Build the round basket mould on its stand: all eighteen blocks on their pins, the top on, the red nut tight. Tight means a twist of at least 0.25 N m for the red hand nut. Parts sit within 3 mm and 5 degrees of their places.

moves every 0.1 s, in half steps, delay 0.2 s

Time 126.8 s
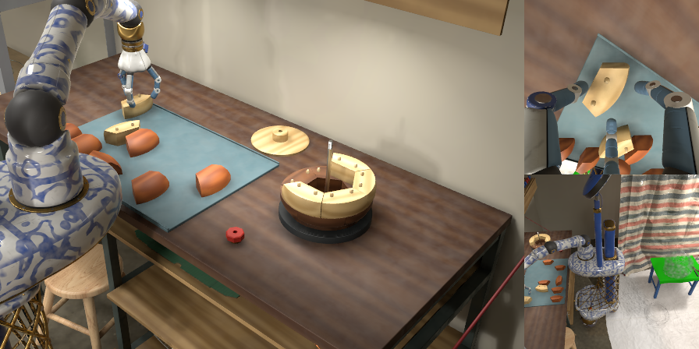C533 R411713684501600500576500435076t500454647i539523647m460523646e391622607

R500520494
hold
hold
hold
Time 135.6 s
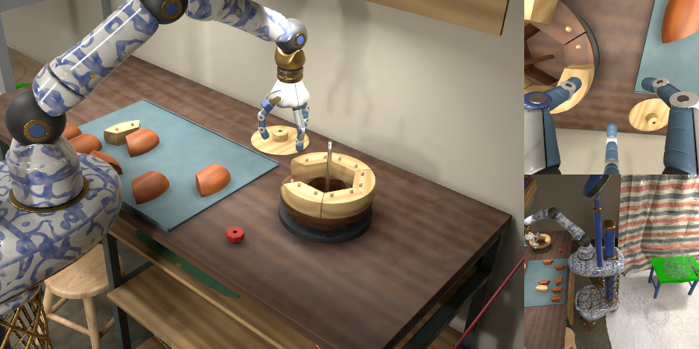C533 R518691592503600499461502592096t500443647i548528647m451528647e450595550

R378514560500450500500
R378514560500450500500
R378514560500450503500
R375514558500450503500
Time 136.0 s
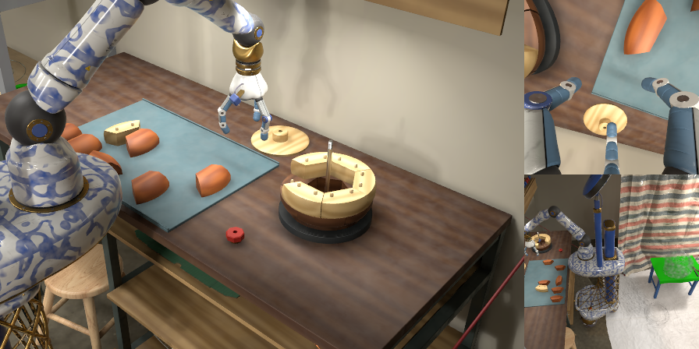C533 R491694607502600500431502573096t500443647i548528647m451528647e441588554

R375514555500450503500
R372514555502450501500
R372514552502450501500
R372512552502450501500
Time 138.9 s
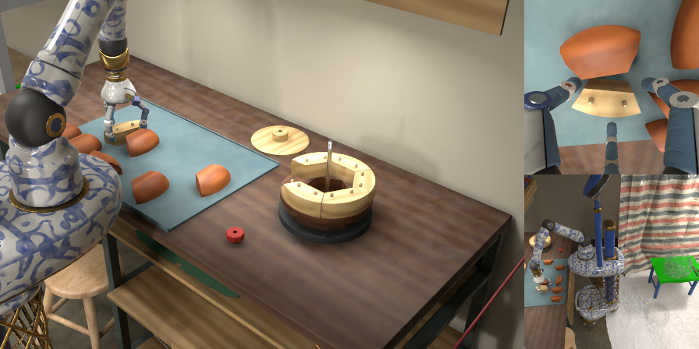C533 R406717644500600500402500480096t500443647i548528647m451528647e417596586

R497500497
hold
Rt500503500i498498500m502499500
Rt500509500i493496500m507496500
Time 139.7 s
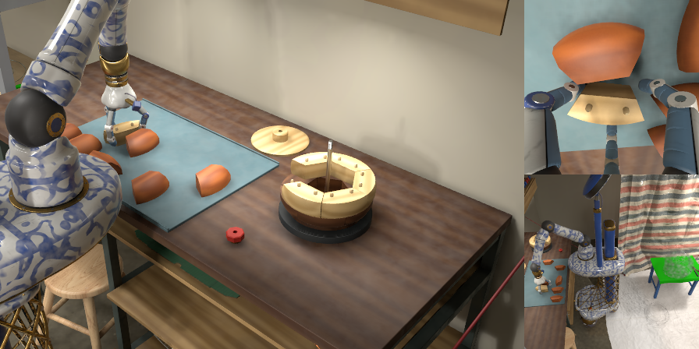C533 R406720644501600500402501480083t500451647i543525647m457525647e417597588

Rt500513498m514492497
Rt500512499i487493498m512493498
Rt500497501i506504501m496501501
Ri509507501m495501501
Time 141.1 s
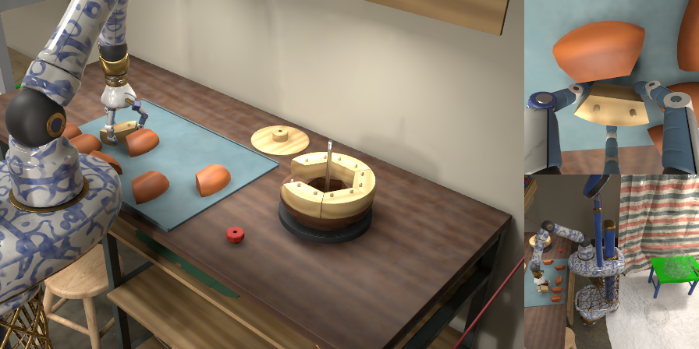C533 R406720644501600500402501480073t500455647i539523647m462522647e417598588

R489502512
R492502509
R493502505
R496500502
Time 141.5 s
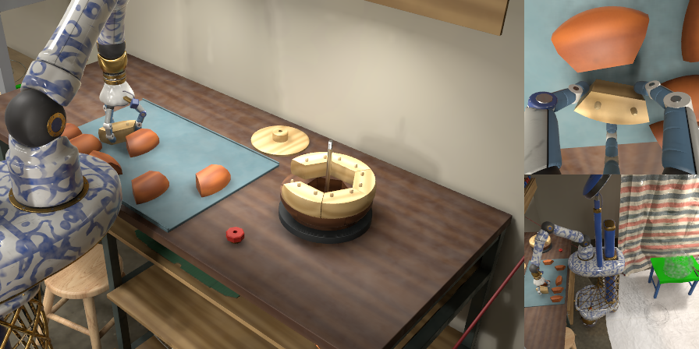C533 R404720647501600500402501480073t500455647i539522647m462522647e416599589

hold
hold
hold
Rt500496500i503502500m496502500
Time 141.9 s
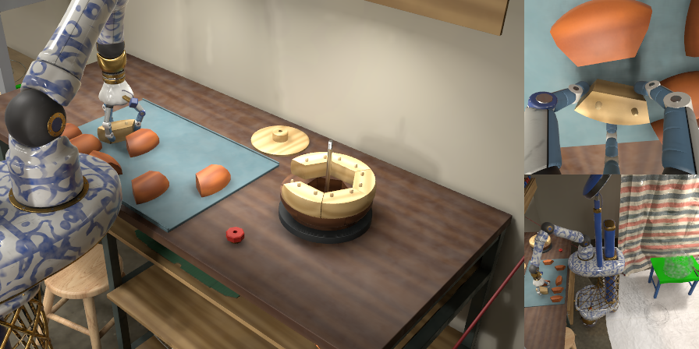C533 R404720648501600500402501480073t500455647i539522647m462522647e416600590

hold
hold
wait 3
R497490497
R497476497
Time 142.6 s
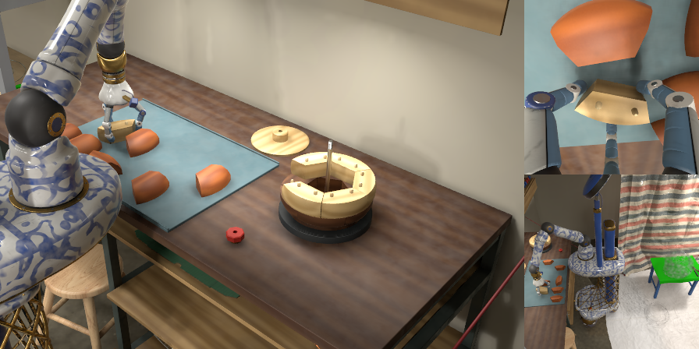C533 R404720648501600500402501480081t500452647i541524647m458524647e416599590

R498460499
R498448499
R497448500500518500500
R494464500500548500500
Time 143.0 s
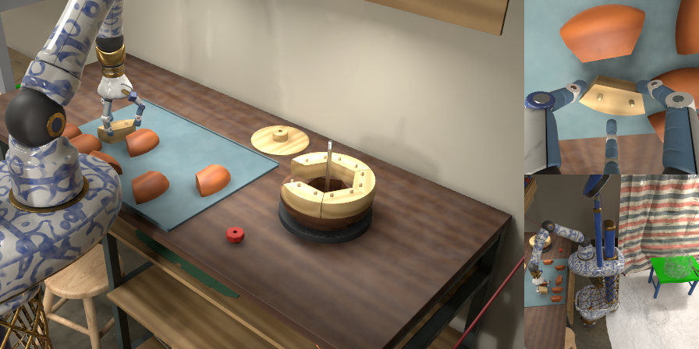C533 R404714648501600500402501480081t500452647i542524647m458524647e416597588

R493482502500572500500
R493492502500586500500
R493496502500592500500
R493496505500594497500
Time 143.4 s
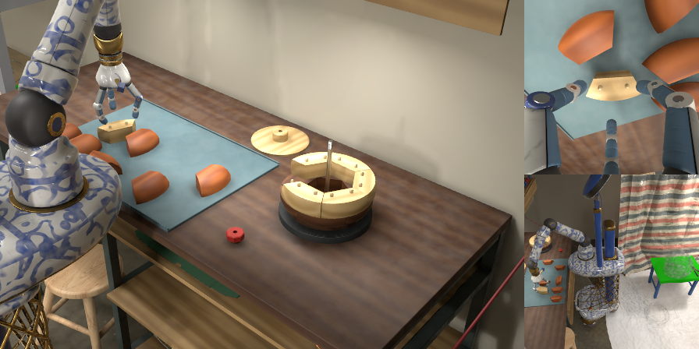C533 R403707648500600500401500517081t500451647i542524647m458524647e413592585

R493498505498590499500
R492500503500582500500
R493500502500562500500
R494500500501534498500
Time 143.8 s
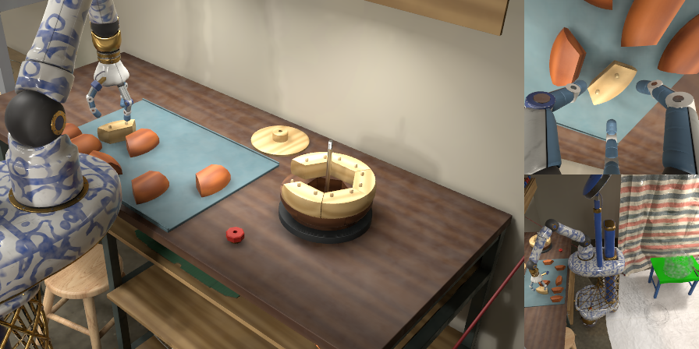C533 R402706650501600500433501574081t500451647i542524647m458524647e406591586

R496500499501514498500
R497500497500504500500
hold
hold
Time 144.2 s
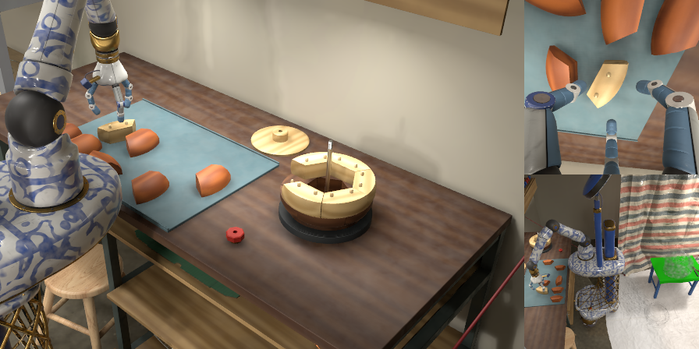C533 R401706650501600501451500587081t500451647i542524647m458524647e402590586

hold
R498516499500502500500t500502500i498499500m502499500
R498534499t500505499i494496499m507496499
R497550497502502501500t500501500i499499500m502499500
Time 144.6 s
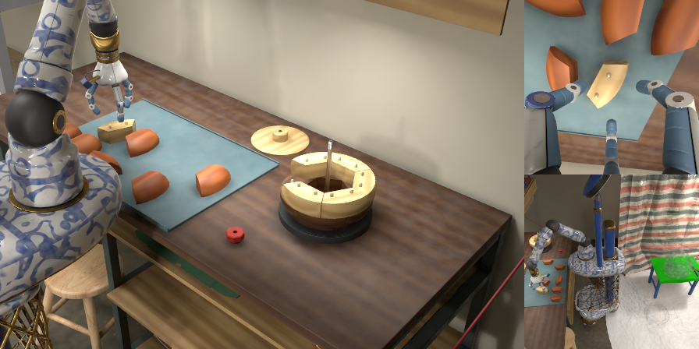C533 R401706650501600500451500587081t500452647i541524647m458524647e403590586

R497556497t500505499i494496499m506497499
R498550496t500499500i502501500m498501500
R498538499
R498520499i503502501
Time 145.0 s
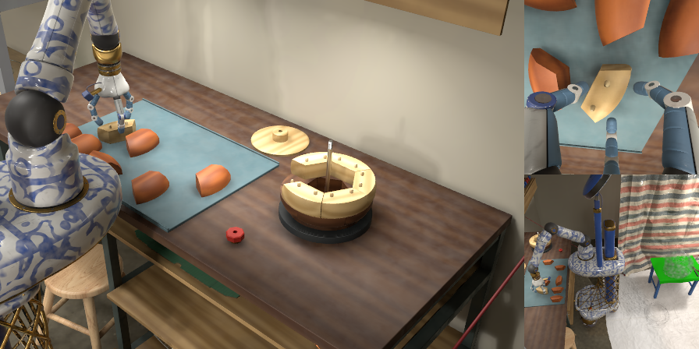C533 R401716650500600500453500588070t500456646i537521646m463521646e403595590

hold
hold
hold
Rt500505500i495497500m505497500
Rt500511500i491495499m509495500
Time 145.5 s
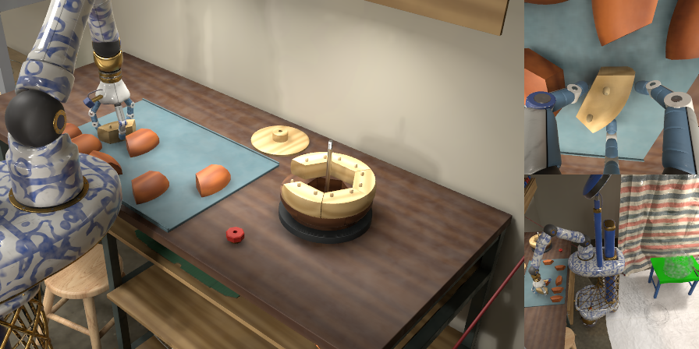C533 R401720650500600501452500588076t500454646i540523647m460523646e403598592

Rt500504500i495497499m505497499
Rt500507499i490494498m510494498
Rt500512497i485491495m516490495
Rt500514496i485490495
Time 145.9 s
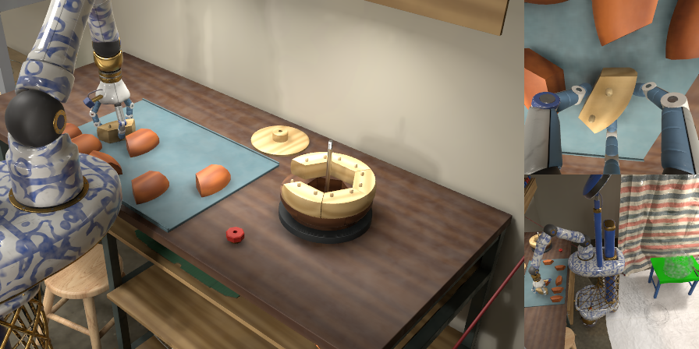C533 R401720650500600501453499588064t500460646i534520646m466520646e403598592

Rt500519495i485489495m515489495
R498498496t500520495i489489496m511488496
R498492496i490488496m510487496
R498482499t500518495i491487496m509487496
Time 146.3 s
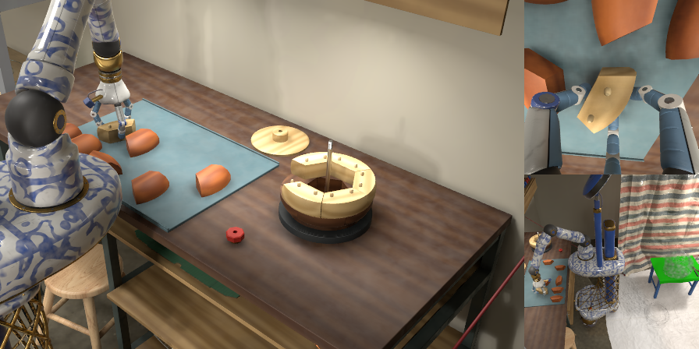C533 R401720650500600501452499588054t500460646i526519645m474519645e403598592

R500464497
R501442496i492486496m508485495
R511436488
R524448479500498500500i493485496m508485496
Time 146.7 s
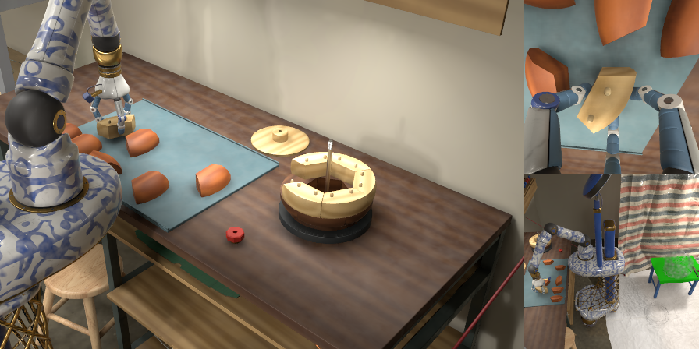C533 R401714650500600501453499588054t500460646i526518645m474518645e403595590

R544466465500490500500
R567482447498478499500i494486496m507486496
R585494434498470499500
R597498426500464500500t500520495i494486497m505486496
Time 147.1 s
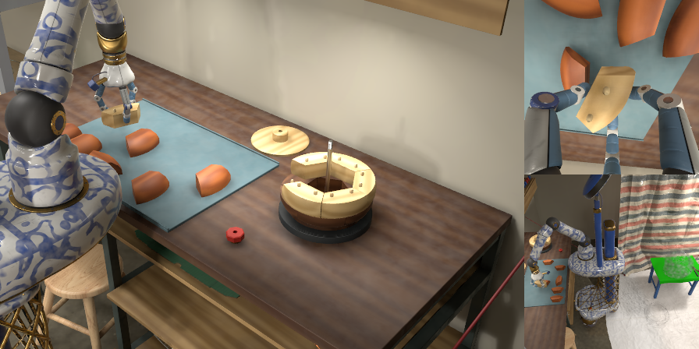C533 R408705645500600501448499585054t500459646i527517645m474517645e406588583

R601498424500460500500
R603496423500460500500
R593498427498464499500i495486496m504485496
R582498437498470499500
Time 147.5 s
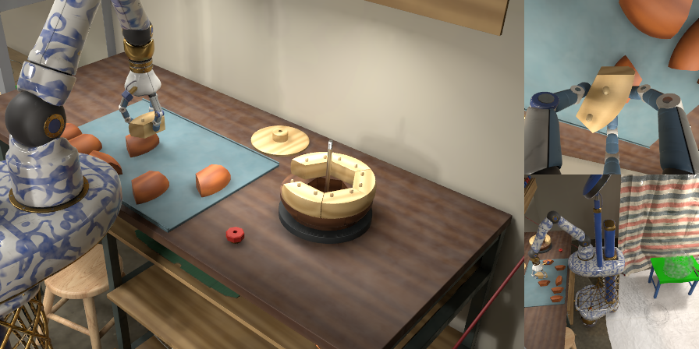C533 R428704630500600501428499569054t500458646i527517645m473517645e416583572

R566498449500478500500
R549498463500488500500
R531498474498494499500i496486497m504486497
R517500483
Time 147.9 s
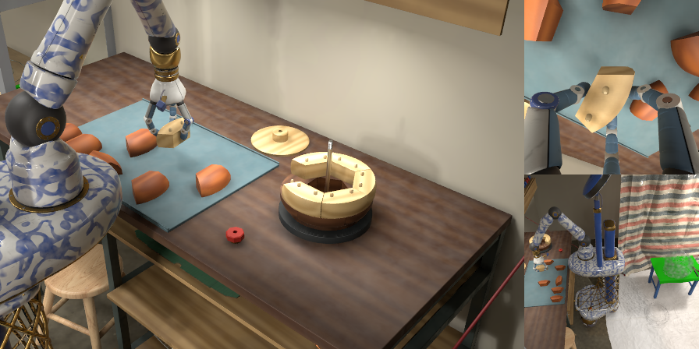C533 R444704618500600501416499554054t500458647i527516645m473516645e425581563

R508500491
R504500495
hold
hold
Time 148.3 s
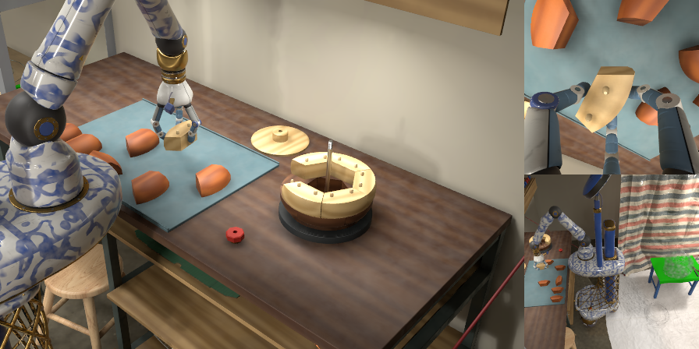C533 R448704615500600500415500552054t500458647i527516645m473516645e427581560

hold
B500497500
B501487500
B503473500
B505459500
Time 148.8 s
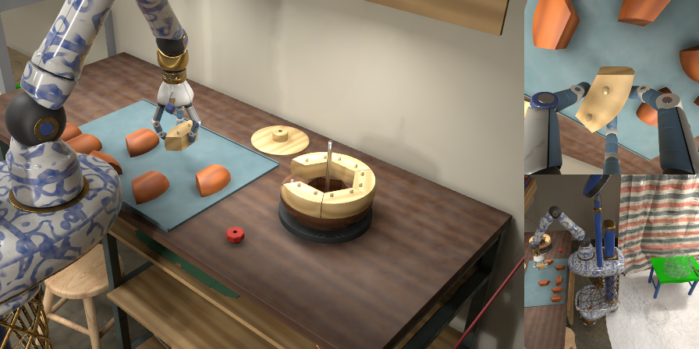C533 R449704615501600500415501552054t500458647i527516645m473516646e427581560

B505450500
B505446500
B505446500
B506449501
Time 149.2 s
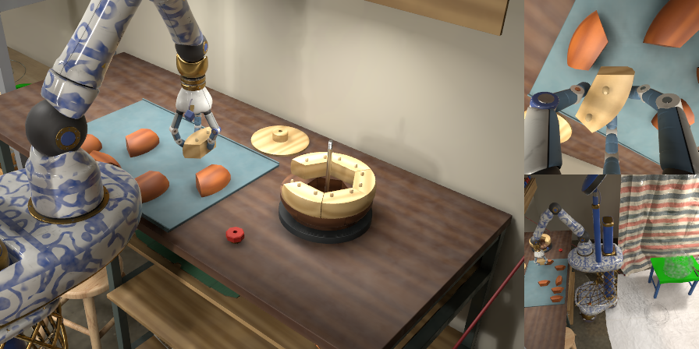C533 R463704604501600500415501552054t500458647i527516645m473516646e439581551

R500500497 B505457501
B503469500
B501484500
hold
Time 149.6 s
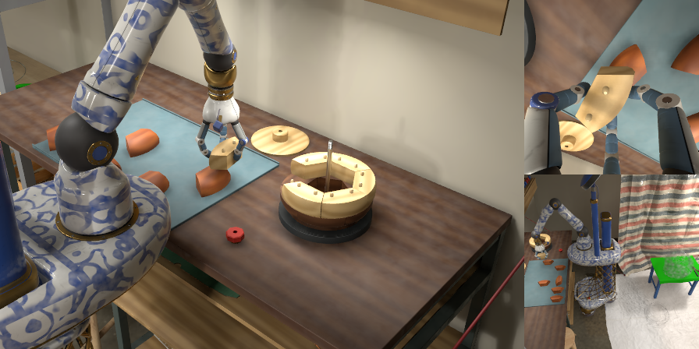C533 R479704592500600500415500552054t500458647i527516645m473516646e456581539

hold
hold
hold
hold
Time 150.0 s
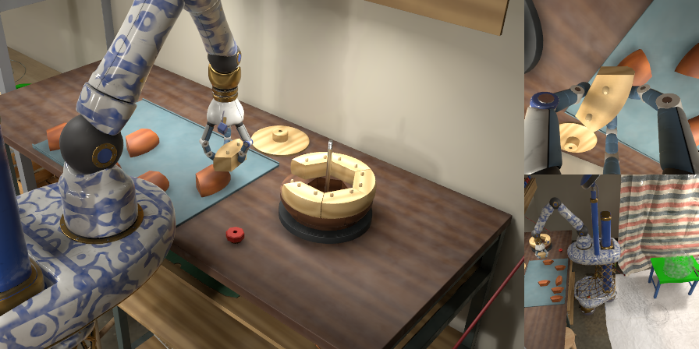C533 R481704591501600500415500552054t500458647i527516645m473516646e459581537

hold
R506492490
R520482480500498500500
R540464466500490500500
R558450452500480500500
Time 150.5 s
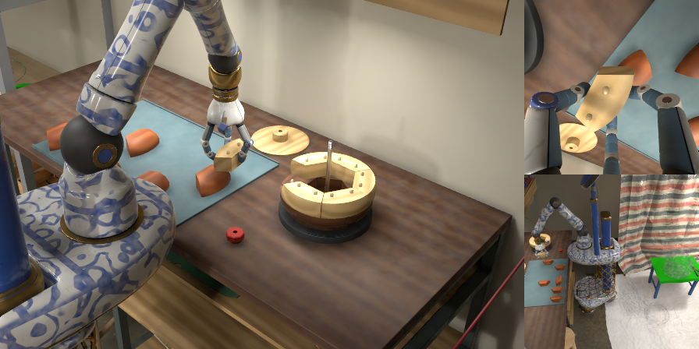C533 R481703591501600500415500552054t500458647i527516645m473516646e459581536

R575444438500472500500
R585448431498468499500
R589466432498468499500
R584486438498472499500
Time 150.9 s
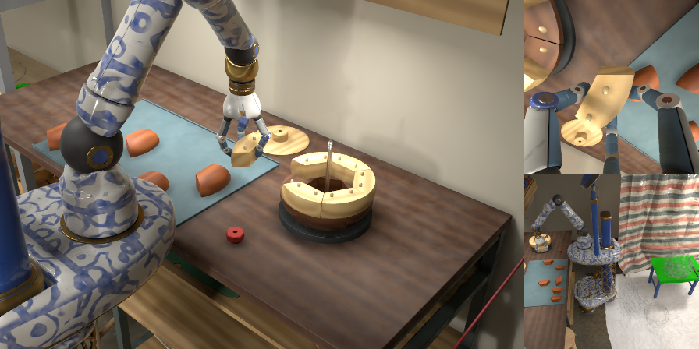C533 R493694582501600500409501541054t500458647i527516645m473516646e460577526

R569500449498480499500
R551502460498488499500
R531502474501494498500
R516502485501498498500
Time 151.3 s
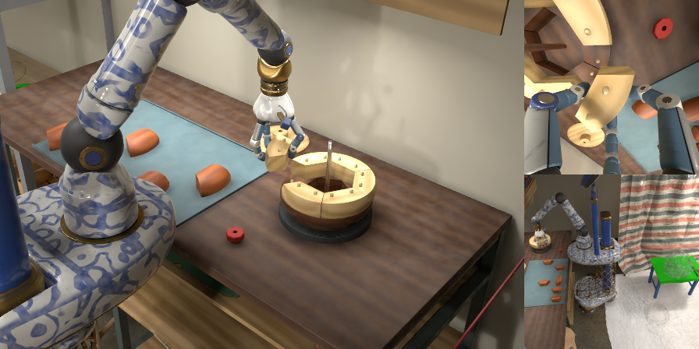C533 R510690569501600499403501523054t500458647i527516645m473516646e465578518

R507500492
hold
R500500497
hold
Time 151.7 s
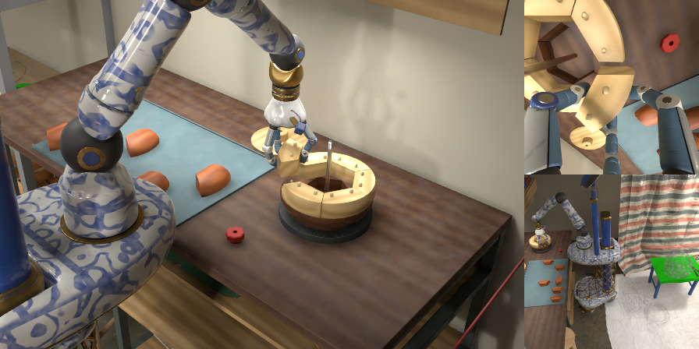C533 R515690565501600499402502520054t500458647i527516645m473516646e467579516

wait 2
R498510499
R498524499
R498542499
R500550500
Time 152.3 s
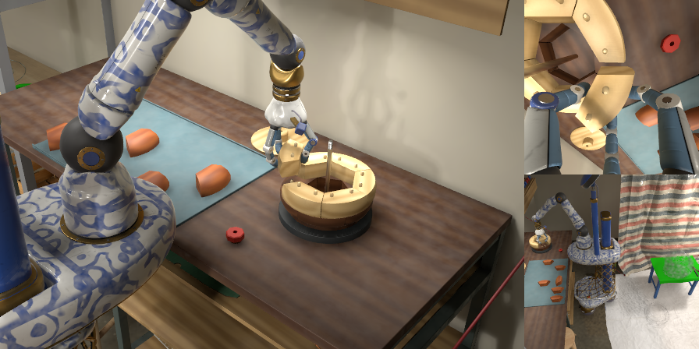C533 R515691565502600499402502520054t500458647i527516645m473516646e467579516

R501546498
R504532495
R501520496
R498516499
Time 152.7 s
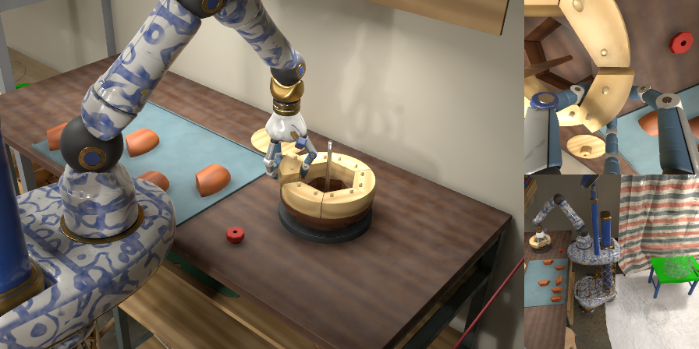C533 R516700566501600499402501520054t500458647i527516645m473516646e472583519

R498512499
R498510499
hold
hold
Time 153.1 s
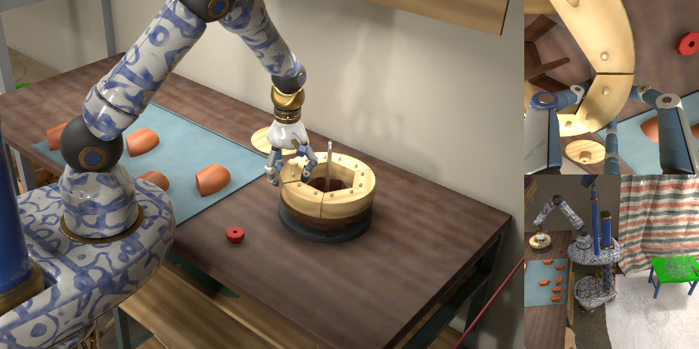C533 R516704565501600499402502520054t500458647i527516645m473516646e474585520

Rt500516496i495494498m503490498
Rt500506499i499497499m501497499
Rt500499500i501500500m499500500
Rt500499500i502500500m499500500
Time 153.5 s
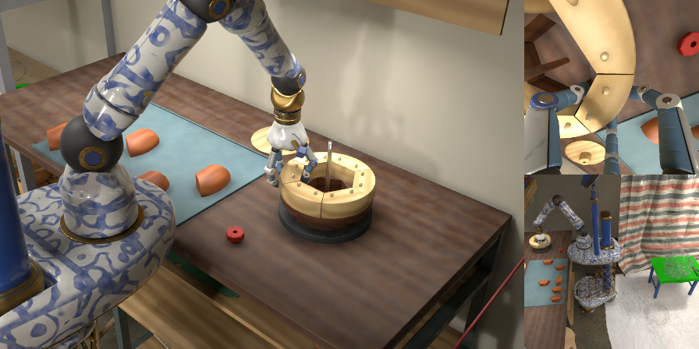C533 R516704565502600499402502520054t500458647i526517645m473516646e474585520

Rt500498500i502500500m498500500
Rt500498500i503500500m498501500
Rt500495500i508503500m493504500
Rt500494500i512506501m488506501
Rt500497500i510505501m490505501
Rt500501500
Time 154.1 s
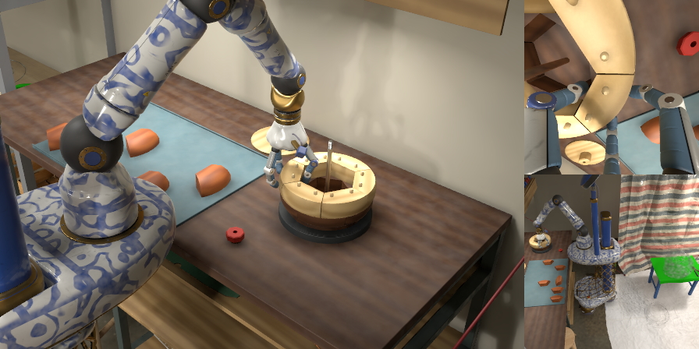C533 R516704565502600499402502520063t500453647i530518646m469518646e474585520

Rt500503500
Rt500503500
R497498497
R497486497
R497472497
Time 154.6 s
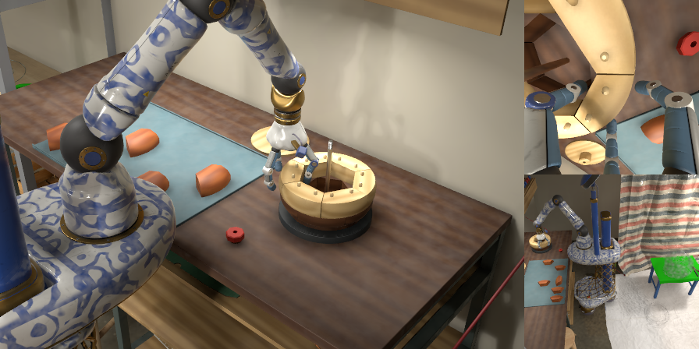C533 R516704565502600499402502520078t500452647i540523647m460523647e474585520

R494452500
R486442504500502500500
R465450509500504500500
R443468516499510502500
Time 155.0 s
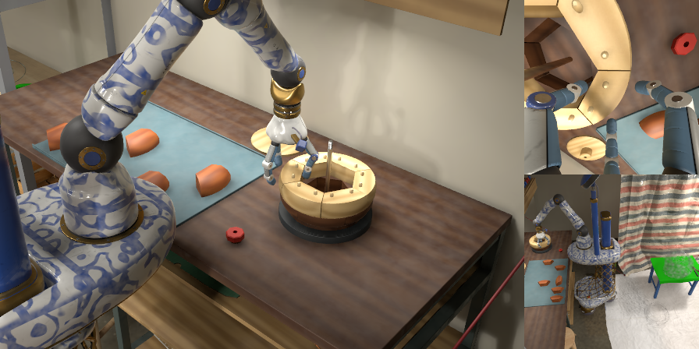C533 R516700565502600499402502520077t500453647i540523647m460523647e471582518

R413486530499526502500
R389498538500544500500
R375508542502564501500
R374514541502576501500
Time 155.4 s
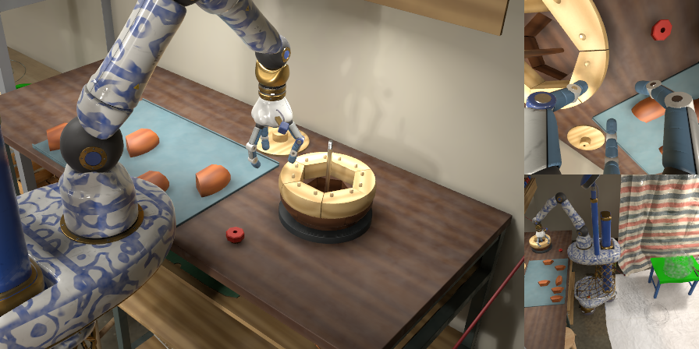C533 R505691569502600499404502529077t500453647i540523647m460523647e462577519

R372518542502582501500
R373518545502584501500
R374518544502586501500
R374520544502586501500
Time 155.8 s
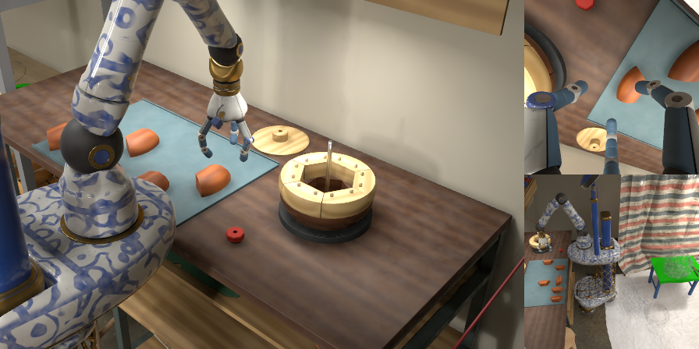C533 R479694579502600499431502572077t500453647i540523647m460523647e450573526

R374520544502584501500
R374520546502584501500
R374520546502584501500
R376522548502584501500
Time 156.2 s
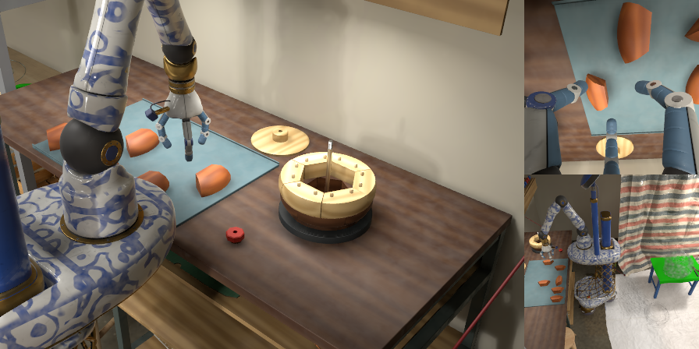C533 R454698589501600500484500599077t500453647i540523647m460523647e440573535

R375522545502582501500
R377520546502578501500
R386518541502560501500
R402520536502540501500
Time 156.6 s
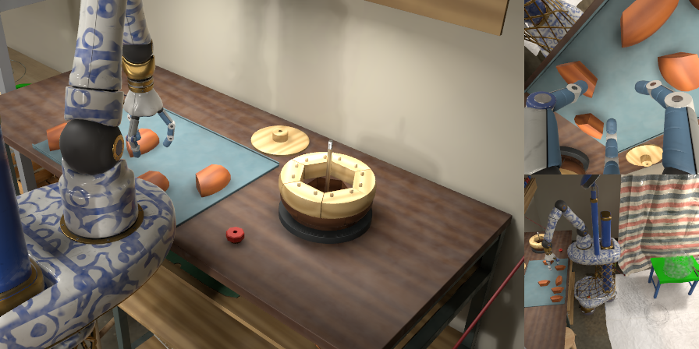C533 R431701598501600500536499593077t500453647i540523647m460523647e428576545

R424520526502522501500
R446520519502512501500
R468516509
R483512504
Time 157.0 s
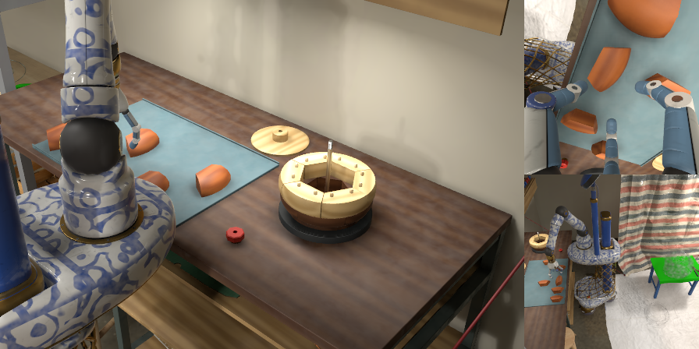C533 R408706607501600500569499572077t500453647i540523647m460523647e416581553

R492506501
hold
R498502499
hold
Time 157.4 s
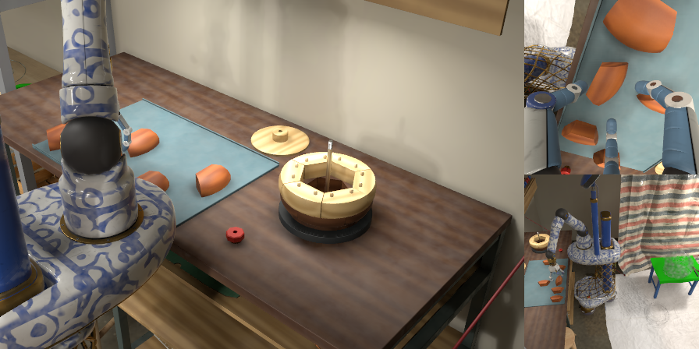C533 R403708609500600501571499571077t500453647i540523647m460523647e414583555

hold
hold
R498516499
R498534499
R498552499
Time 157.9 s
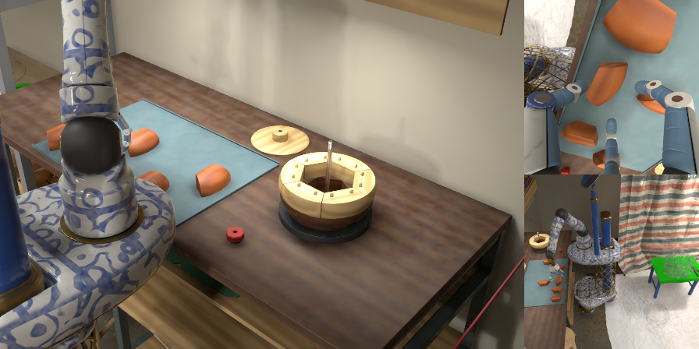C533 R403708609500600501571499571077t500453647i540523647m460523647e414584555

R500556497
R500550497
R500538497
R500522497501500498500
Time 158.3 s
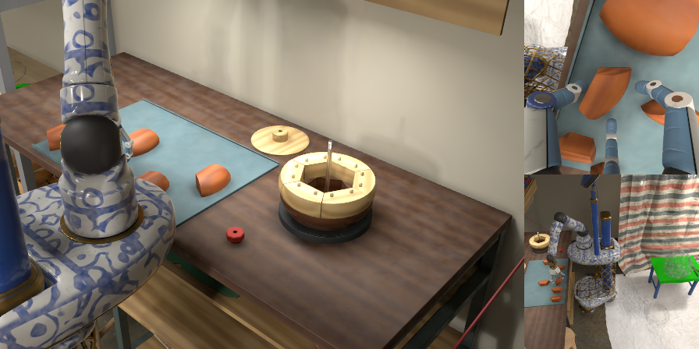C533 R403717609500600501571500571077t500453647i540523647m460523647e412588561

hold
hold
hold
Rt500503500i498499500m502499500
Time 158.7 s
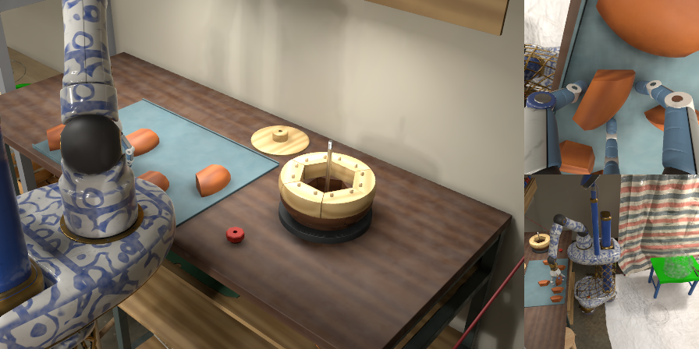C533 R404722609501600501571499571077t500453647i540523647m460523647e411591564

Rt500508500i496497500m504498500
Rt500501500
Rt500498500i496497500m504497500
Ri499500500m504497500
Ri501501500m504497500
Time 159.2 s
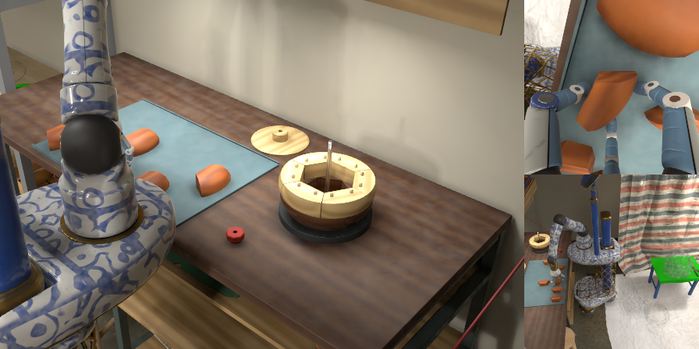C533 R404722609501600501571499571070t500456647i537521647m463522647e411591564

Rt500505499i496498499m504498499
Rt500511498i487493497m511494497
Rt500517496i480489494m517490494
Rt500517497i483489495m518488494
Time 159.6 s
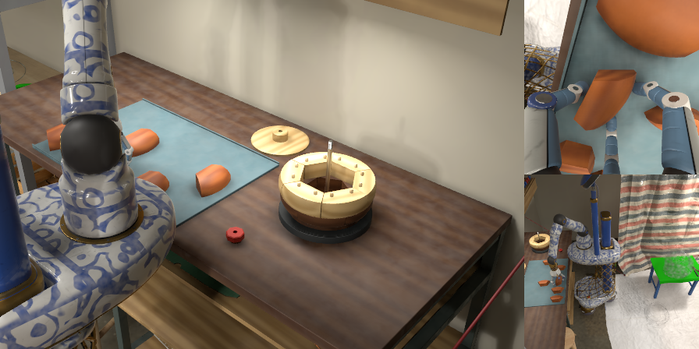C533 R404722609501600501571499571066t500456646i535520646m467519647e411591564

Rt500519496i487489496m516487494
Ri491488497m511487496
R497496497i492487497m509486496
R497486497m508486496
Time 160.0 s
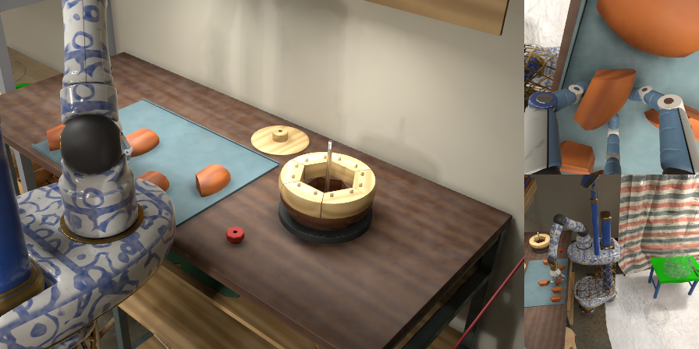C533 R404722609501600501571499571056t500456646i526519645m475519645e411591564

R498470499
R503448497i492486496m508485496
R510430495
R531434492500496500500i493486496m507485496
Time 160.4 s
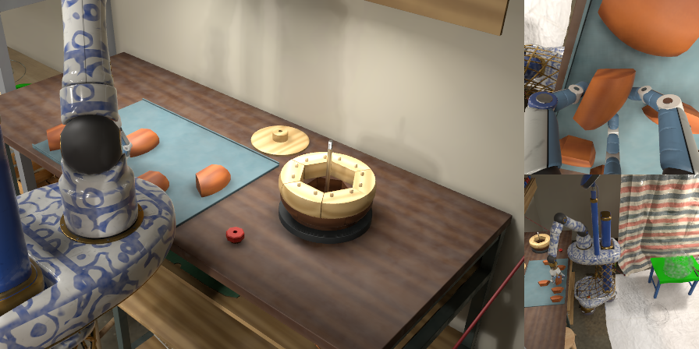C533 R403718609501600501571499571056t500456646i526519645m474518645e412589562

R557452486500492500500
R588468479498482499500i494486496m506485495
R612472473498468499500
R626474469499452502500
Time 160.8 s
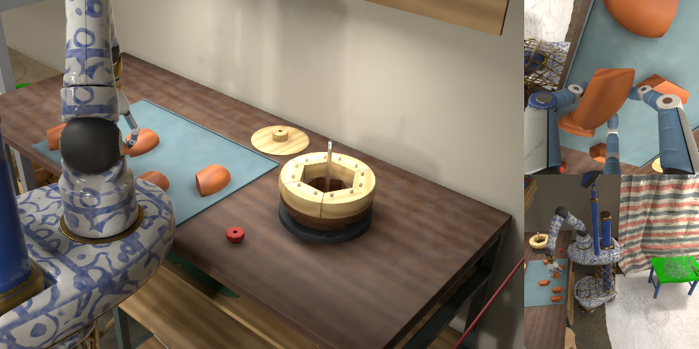C533 R410707608500600502569499573056t500455647i526518645m474518645e417582553

R631476469500442500500i495486496m505485496
R631476469498438499500
R630476468498438499500i496486496m504484496
R630476465500438500500
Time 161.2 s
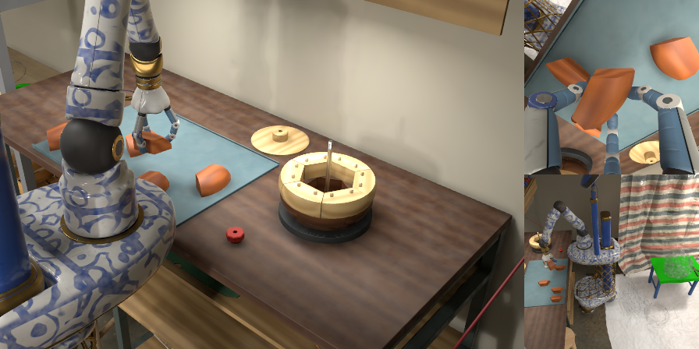C533 R435701602500600501543499590056t500455647i526518645m474517645e431577546

R631476463500436500500i497486497m504485496
R631476463500436497500
R629476462500438497500
R631476460498436499500
